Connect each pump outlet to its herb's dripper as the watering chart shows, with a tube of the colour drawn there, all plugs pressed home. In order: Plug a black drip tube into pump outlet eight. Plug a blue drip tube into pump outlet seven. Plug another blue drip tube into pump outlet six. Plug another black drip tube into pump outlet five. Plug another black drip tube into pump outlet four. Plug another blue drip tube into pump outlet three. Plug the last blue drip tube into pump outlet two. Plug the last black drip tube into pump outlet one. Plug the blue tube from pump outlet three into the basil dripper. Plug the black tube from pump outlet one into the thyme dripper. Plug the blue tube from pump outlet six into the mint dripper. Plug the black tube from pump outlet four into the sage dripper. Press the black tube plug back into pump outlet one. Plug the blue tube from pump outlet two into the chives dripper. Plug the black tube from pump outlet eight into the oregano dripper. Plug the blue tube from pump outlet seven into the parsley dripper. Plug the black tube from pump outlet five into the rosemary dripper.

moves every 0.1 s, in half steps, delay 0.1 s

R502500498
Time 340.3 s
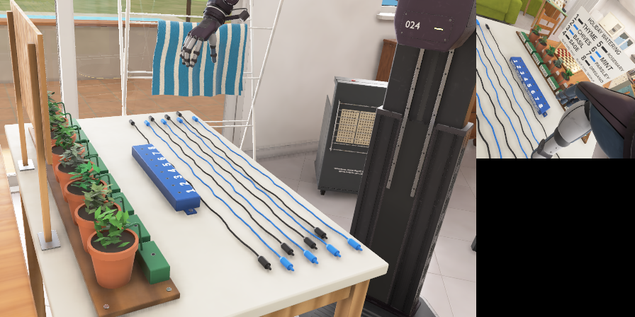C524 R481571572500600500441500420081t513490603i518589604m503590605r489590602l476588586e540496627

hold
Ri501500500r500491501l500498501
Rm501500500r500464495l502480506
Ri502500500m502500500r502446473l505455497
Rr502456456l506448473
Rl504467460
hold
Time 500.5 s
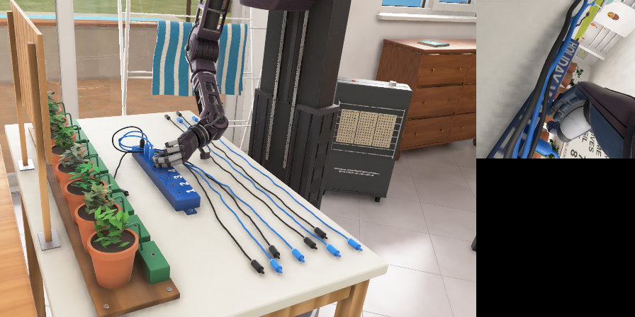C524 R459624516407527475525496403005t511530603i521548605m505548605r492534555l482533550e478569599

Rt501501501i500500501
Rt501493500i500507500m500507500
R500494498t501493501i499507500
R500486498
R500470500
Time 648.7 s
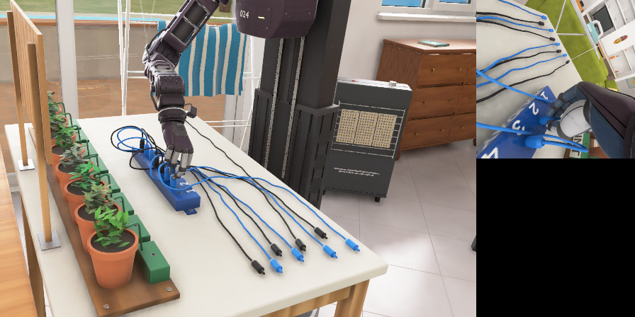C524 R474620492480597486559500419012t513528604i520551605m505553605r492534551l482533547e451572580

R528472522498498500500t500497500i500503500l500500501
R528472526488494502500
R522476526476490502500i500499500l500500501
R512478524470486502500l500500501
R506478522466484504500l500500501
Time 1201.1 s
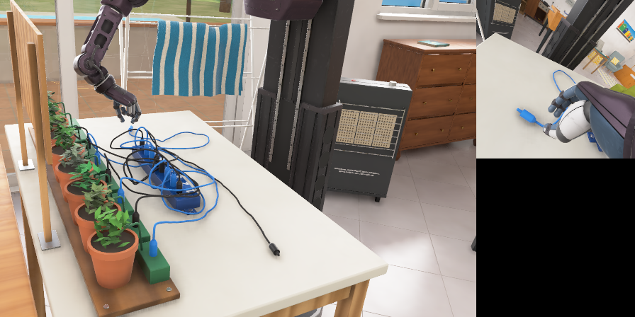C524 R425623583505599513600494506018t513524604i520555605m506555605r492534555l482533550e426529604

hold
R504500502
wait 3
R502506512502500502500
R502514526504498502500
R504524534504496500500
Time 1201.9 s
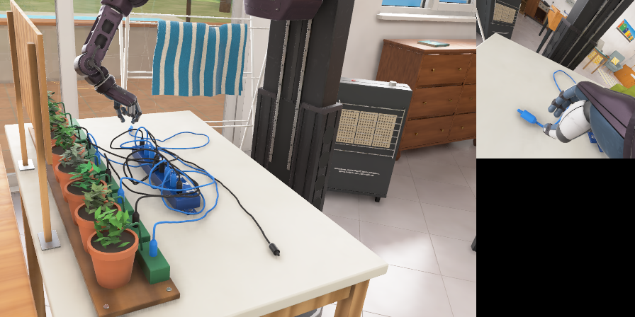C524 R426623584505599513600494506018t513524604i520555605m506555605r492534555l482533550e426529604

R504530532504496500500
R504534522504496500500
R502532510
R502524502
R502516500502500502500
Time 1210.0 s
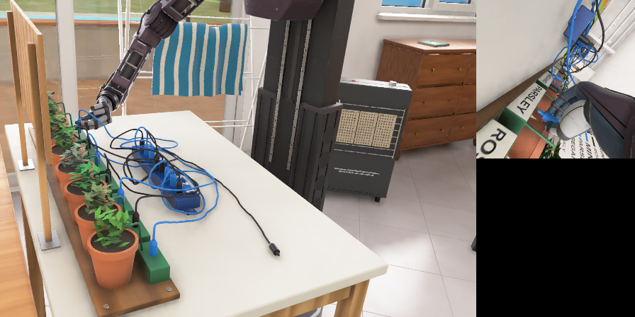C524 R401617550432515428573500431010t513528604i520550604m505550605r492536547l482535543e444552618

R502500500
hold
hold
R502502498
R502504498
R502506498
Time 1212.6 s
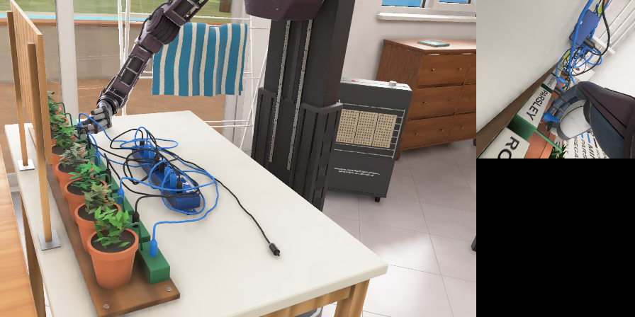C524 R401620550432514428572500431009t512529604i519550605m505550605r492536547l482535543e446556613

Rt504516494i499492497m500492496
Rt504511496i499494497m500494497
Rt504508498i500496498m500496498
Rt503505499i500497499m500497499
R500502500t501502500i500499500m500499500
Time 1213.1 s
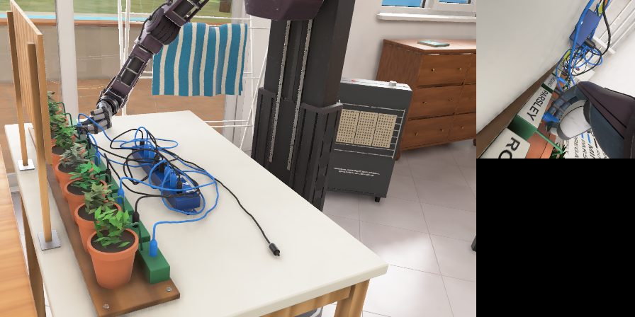C524 R401620550432514428572500431010t512528604i520550605m505550605r492536547l482535543e446556613

R500498500t500500499i500501501m500501500
Rt500498500i500503500m500503500
R502496500502500498500t500497500i500503500m500504500
R502494498510502490500
R502490498520502482500t500498500m500501500
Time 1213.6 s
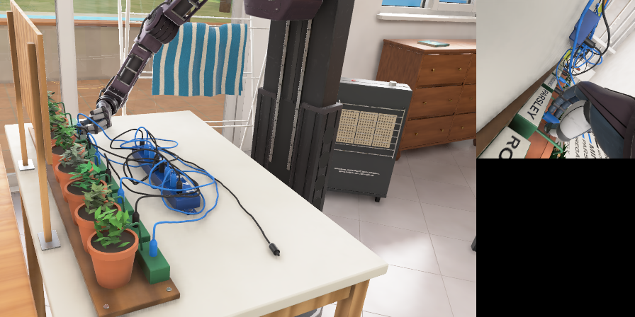C524 R401620550432518429572500431017t511525605i520554605m505554605r492536547l482535543e444554616

R500486498524502476500r500498502l500499501e462446538
R500486498526504474500t501499500r500498505l500498504
R500486498528504472500i500501500r500499504l500499503
R502486498528504472500r500500503l500500504
R500486498526502472500r500500502l501499503
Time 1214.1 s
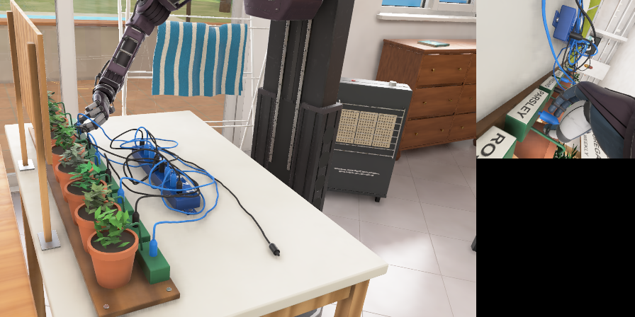C524 R401618550436545438570500429018t512524604i520554605m505554605r492534551l482534546e437543622

R500486496526502472500m500501500l501499503
R498486496526504472500r500500502
R498488496526504472500
R498488498526504472500r500500502l500500501
R500488496526504472500
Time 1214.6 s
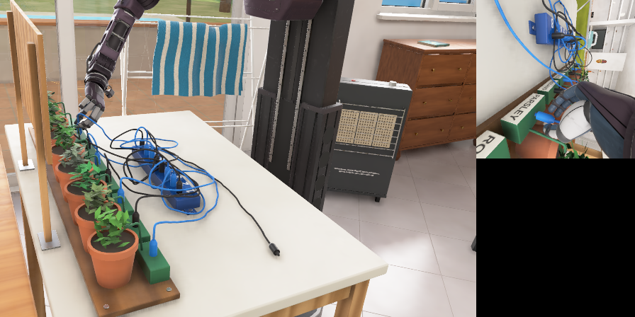C524 R401616550450574454567500426019t512524604i520555605m505555605r492534554l482533549e428530619

R500490496526504470500
R498492496526504470500
R496494496526504470500
R496496496526504472500
R498498496522504476500
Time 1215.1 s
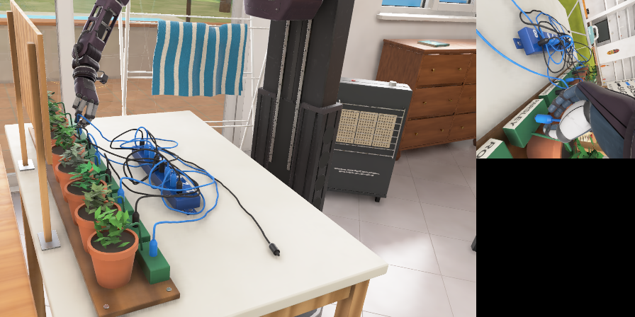C524 R400615550470592474565500424019t512524604i520555605m505555605r492534555l482533550e423520606

R500498496516502482500e500496468
R502498498508502490500
hold
hold
hold
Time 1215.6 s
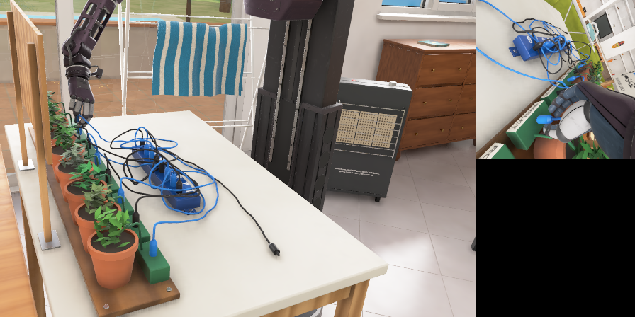C524 R400615550478596481564500423019t512524604i520555605m505555605r492534555l482533550e422520602

Rt500505500i500496500m500495500
R500498498
Rt500505500i500496500m500495500
Rt500504500i500495500m500495500e502506506
R502500502t501505499i500498500m500497499
R504500502t502519492i499491496m499491495r500500499l500500498
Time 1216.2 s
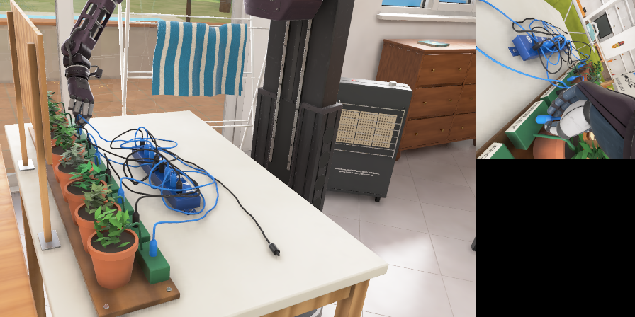C524 R400615549478596481564500423007t512530605i520549605m506549605r492534555l482533550e423521602

R504502502t502520492i498491496m499491495r500500497e502506508
R504504502t501512496i499495499m500494498e502510508
R504508504t501509497i499496499l500500498e502512502
R504512504t500504499i500498500m500497499r500501499l500501499e504512500
R502516504
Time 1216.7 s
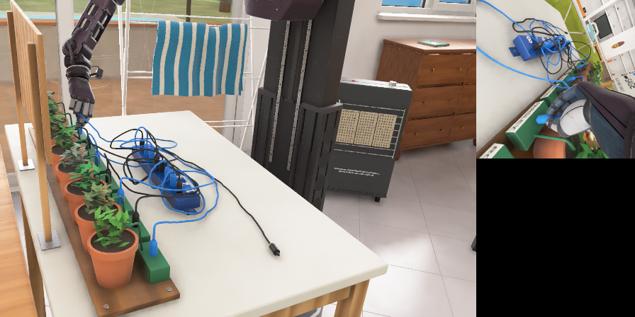C524 R400615550478595481564499423002t514534603i520548605m505548605r492534552l482533547e423522603

R500518504
R502518504
R504518502t501506498i499497499m500495499
Rt501507498
R502510498t501508497i499496499m500494498l500500499
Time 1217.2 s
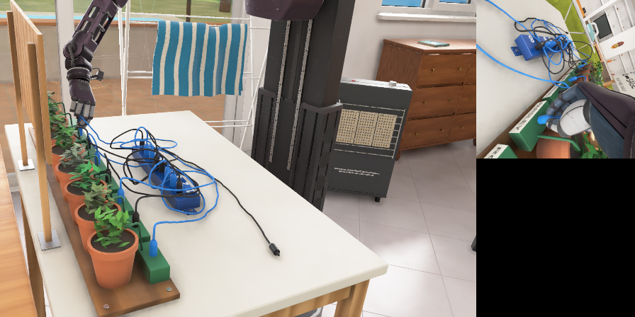C524 R400617550478595480564499423003t512533604i520547605m505549605r492535552l482534547e423523603

Rt502510497m500493497r499500499
R500510500t502511496i499495498r499500498l500500498
Rt502512495i499495498m500492496
Rt502513495i499494498m500491496r500501498l500501498
Rr500501498
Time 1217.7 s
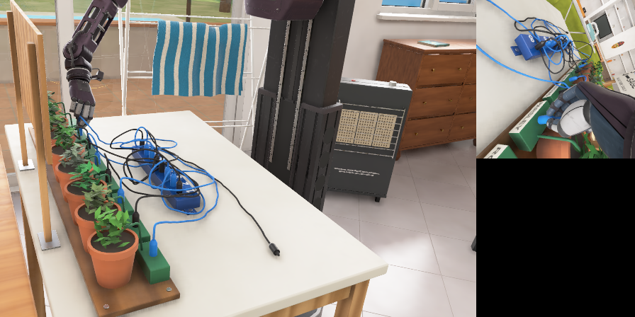C524 R400617550478596481564499423002t512534603i520547605m504549606r491535549l482534545e424523603

Rt503514495
Rr500501498l500501499
R502508500t502512495i499495498m500492496r500500499l500500499
R502504500t502503499i499500500m500498498r500499502l500500501
R502500500t501494500i500506500m501504499r500499503l501498505
R502498500t501490501i501508500m501506499r500498506l501498506
R504494500t501489501i500508500m501506500r500499505
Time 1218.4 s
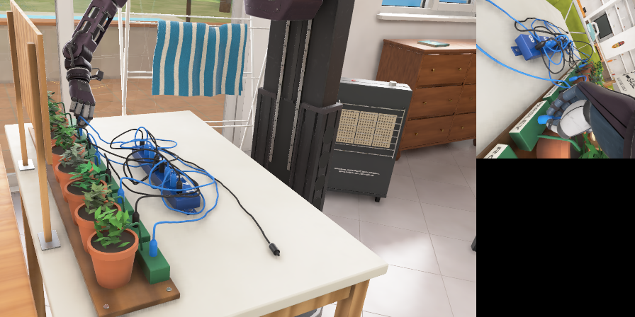C524 R400617550478596481564500423010t512529604i520551605m505552605r491535551l482533547e423523603

R506488500t500494501r500499504
R510480504i499502501l500500501
R514472508e496478530
R520466514i500499500
R528466520
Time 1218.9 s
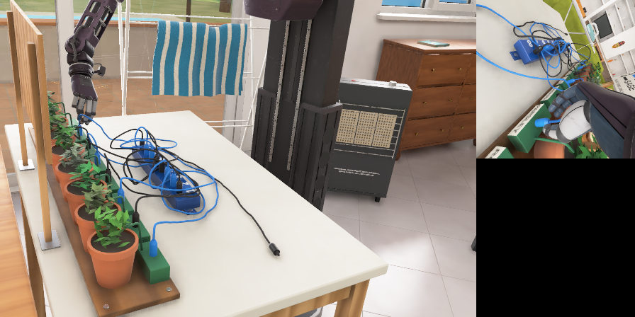C524 R402613551478596481564500423020t512523605i520556606m505555605r492534555l482533550e422519607

R530472520498506498500
R526480516492516498500m500499500e508494554
R518484510486526496500e516510562
R514488508482530496500e520518562
R512488508480532494500e522520558
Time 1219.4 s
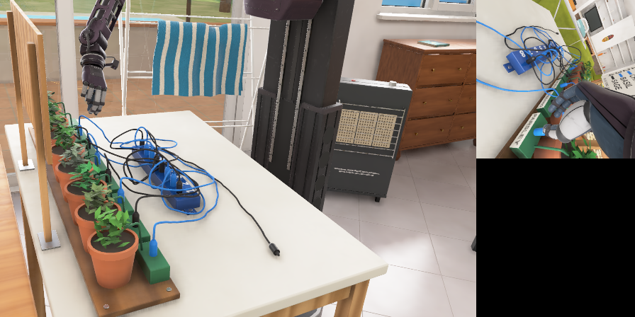C524 R408607555476594477551492414019t512523605i520555605m505555605r492534555l482533550e424516622

R512490506480534494500
R510490504480534494500
R508490504480532494500
R508490504482530494500
R506490502484528494500
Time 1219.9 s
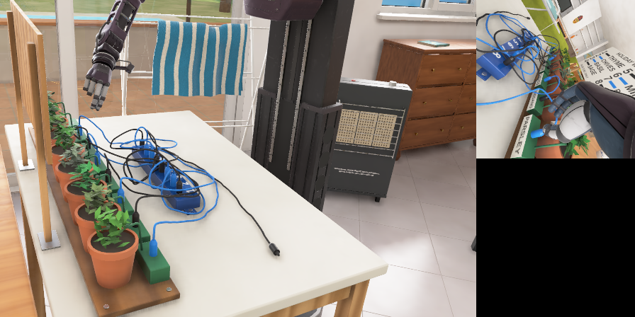C524 R410604556474591469525475406019t512523605i520555605m505554605r492534555l482533550e431523635

R506490502486526494500
R506492500486524494500
R506492500486522494500
R504492500486522494500
R504492500486522492500
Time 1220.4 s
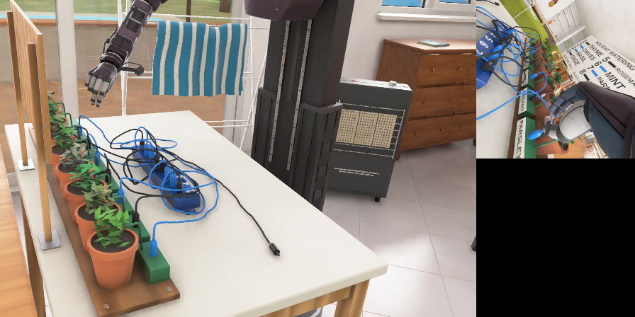C524 R411602557472589464503463407019t512523605i520555605m505554605r492534555l482533550e440531643

R506492500486524492500
R506492498486524492500
R506490500486526490500
R506488500484528488500
R506488500484532486500
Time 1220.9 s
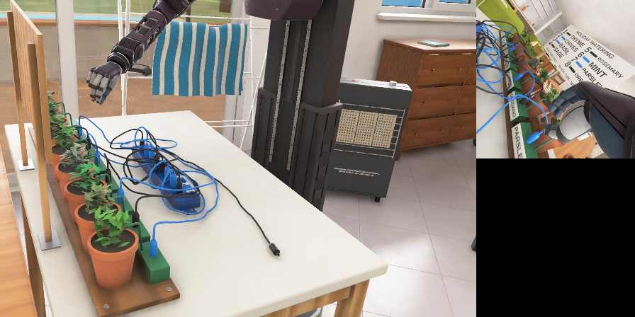C524 R412600557472587459482454413019t512523605i520555605m505554605r492534555l482533550e450540647

R506488500484534486500
R506486500486532484500
R506486498486532482500
R506486498488532482500
R508486496490532482500
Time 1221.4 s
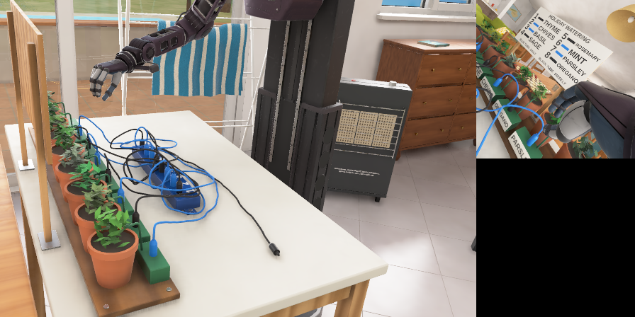C524 R413597557473586456452448429019t512523605i520555605m505554605r492534555l482533550e470555647

R508484496490532480500
R508482496492534478500
R510482494496532476500
R512484494500532476500
R514486494504530476500
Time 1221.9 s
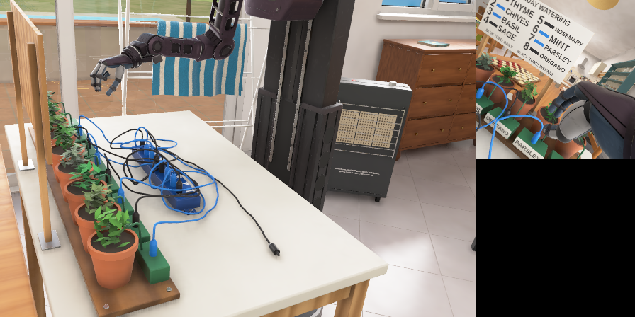C524 R416592557478588458426456449019t512523605i520555605m505554605r492534555l482533550e489568635

R518488492506530476500e532524438
R524490492510530476500e520516448
R528494490514530478500e512512456
R534496490516530478500e506510458
R544498488518528480500e506510462
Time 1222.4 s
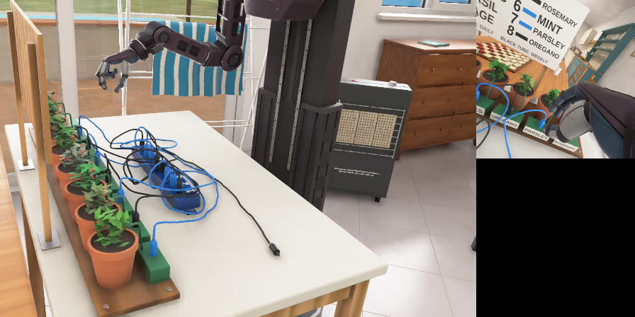C524 R422590556487595471407479471019t512523605i520555605m505554605r492534555l482533550e497574619

R556496486520528482500e508508464
R564496485518524484500e545508434
R568496483516522488500e595502393
R556498484512514492500e597494397
R532498490508506496500e552492444
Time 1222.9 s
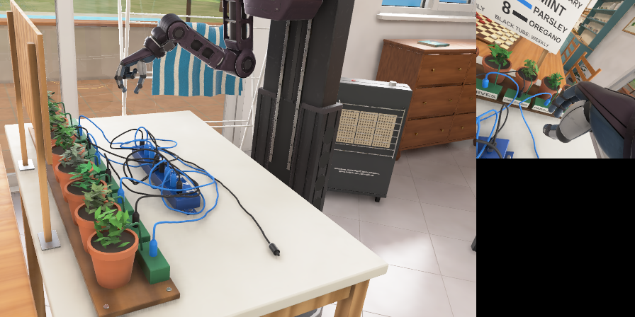C524 R437590553495599485401493489019t512523605i520555605m505554605r492534555l482533550e511575600

Re514496482
hold
R498502500
hold
hold
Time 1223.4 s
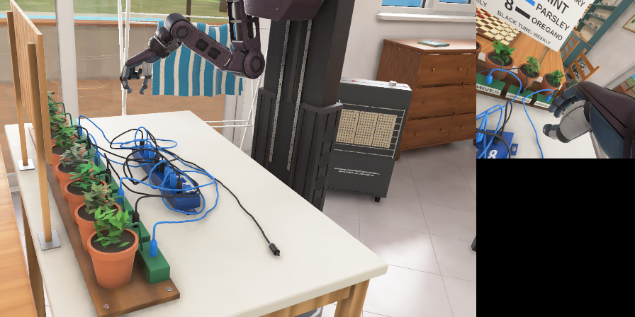C524 R438590553495599487401494490019t512523605i520555605m505554605r492534555l482533550e513575598

R502500496
R502502496
hold
hold
hold
B499503501
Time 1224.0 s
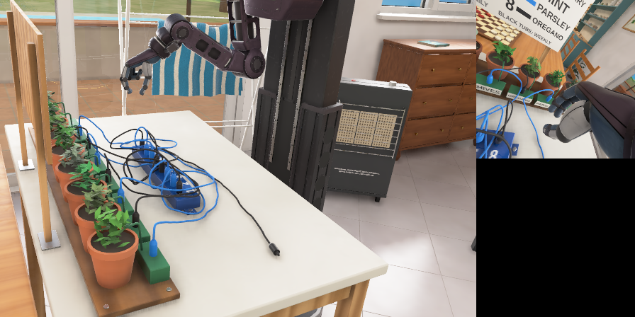C524 R438590553495599487401494489019t512523605i520555605m505554605r492534555l482533550e513575598

B497510505
B495521510
B492533515
B489543519
B487551523
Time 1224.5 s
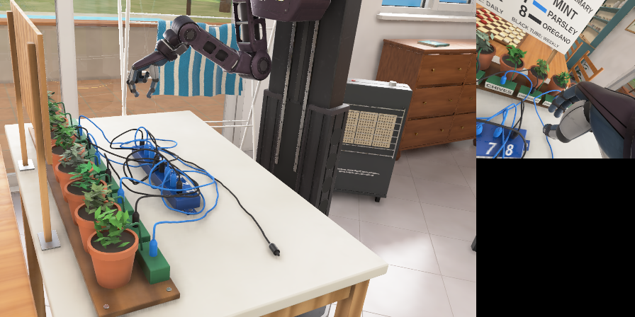C524 R449590544496599487401494486019t512523605i520555605m505554605r492534555l482533550e525574590

B486557526
B484561528
B483562529
B484562529
B485558527
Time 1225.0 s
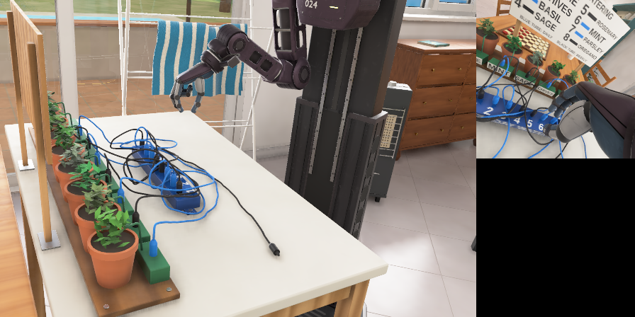C524 R484590519497599487403494476019t512523605i520555605m505554605r492534555l482533550e555575573

B486555525
B487549522
B490540518
B493530514
B496518509
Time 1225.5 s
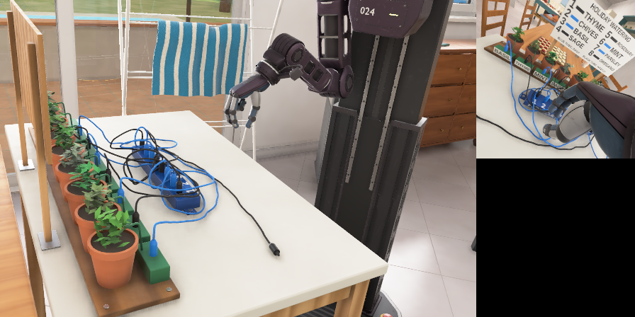C524 R513590503498599486405494468019t512523605i520555605m505554605r492534555l482533550e575575564

hold
hold
hold
hold
hold
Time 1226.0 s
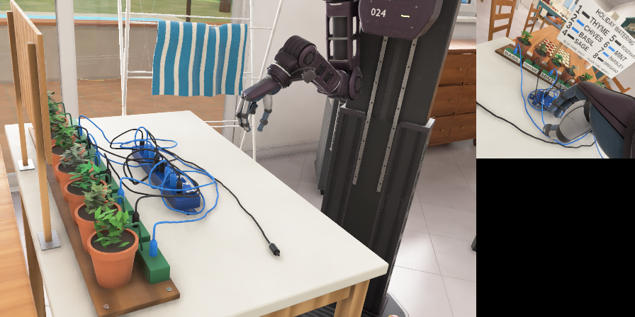C524 R517590501499599486406494467019t512523605i520555605m505554605r492534555l482533550e580575562

hold
hold
hold
R504510478498500502500e492502500
R510520456496500504500e480504500
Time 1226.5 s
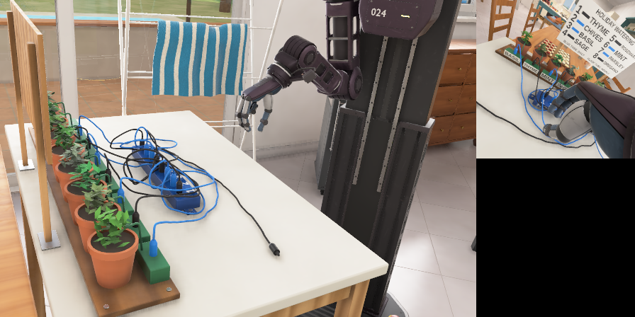C524 R517590500498599486406494467019t512523605i520555605m505554605r492534555l482533550e579575562

R517532432494498506500e462506500
R519538418492498506500e448508496
R521544406488498510500e440506490
R521548400486498512500e442504478
R523550400488498508500e448500458
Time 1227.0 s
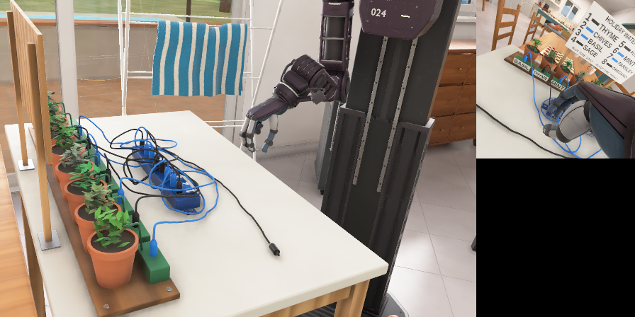C524 R521599481492598479407485467019t512523605i520555605m505554605r492534555l482533550e567576559

R523554400494498502500e457496438
R523560400504500494500e455490416
R521562408512502488500e451480404
R517560424516504488500e459476410
R512554444512502490500e467474426
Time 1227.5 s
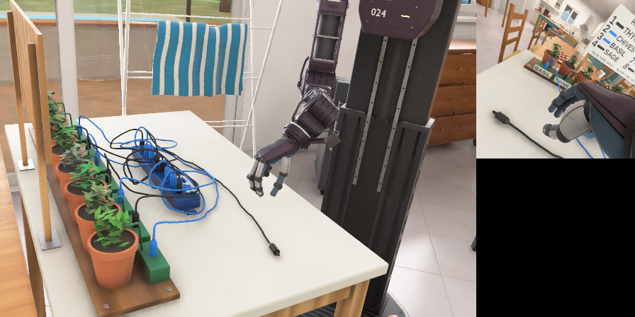C524 R526612459493598480407487466019t512523605i520555605m505554605r492534555l482533550e558574544

R512544462508502492500e472480448
R508530476e476484466
R504516490e484492484
R502506498
hold
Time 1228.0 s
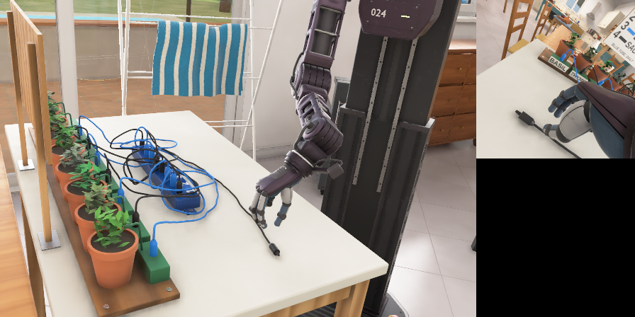C524 R528623450498599487406494468019t512523605i520555605m505554605r492534555l482533550e551569532

hold
hold
hold
R500498500
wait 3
R506506488498500500500
R512516476496500498500e500488476
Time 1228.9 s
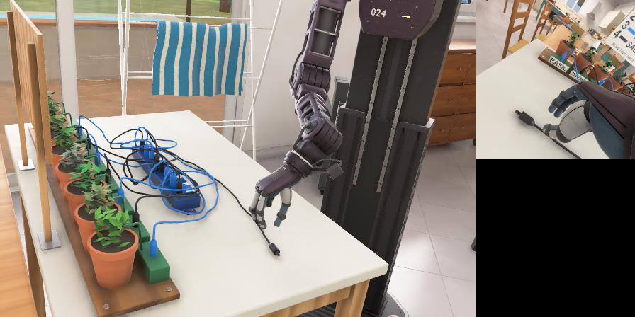C524 R527623450498599486406494467019t512523605i520555605m505554605r492534555l482533550e552569531

R516526468494502498500e496482466
R514532468494502498500e494480462
R508534478494502498500e492482466
R504532490e492484476
R502524500e492488484
